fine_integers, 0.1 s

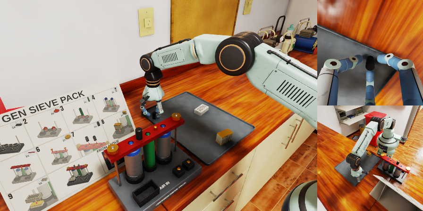R 667 58 32, 0 0 -100, 99 -17 0, 36, tips 0 -26 146, 22 13 146, -23 13 146. Base. Camera 98 545 570, 62 -56 -55, -68 -73 -2
66716,5760,3246,24021,20228,-73,3591,0,-2603,14613,2248,1276,14630,-2252,1296,14619,0,0,0

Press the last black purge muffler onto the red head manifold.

66707,5758,3267,24018,20229,-66,3049,0,-2203,14613,1848,1076,14630,-1852,1096,14619,-23,-10,2
